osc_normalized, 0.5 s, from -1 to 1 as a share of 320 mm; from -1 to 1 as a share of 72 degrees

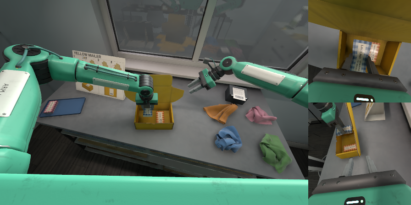R 632 -202 211, -1 71 -71, 100 -1 -2, 40. L 548 44 131, 16 -1 -99, 1 -100 1, 42. Base. Head 1 50. Camera 133 0 680, 64 1 -77, 2 -100 0

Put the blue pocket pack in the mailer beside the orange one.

[0.000, 0.000, 0.000, 0.000, 0.000, 0.000, 0.27, 0.006, 0.005, -0.003, 0.000, 0.000, 0.000, 0.25, 0.000, 0.000, 0.000, 0.000, 0.000]
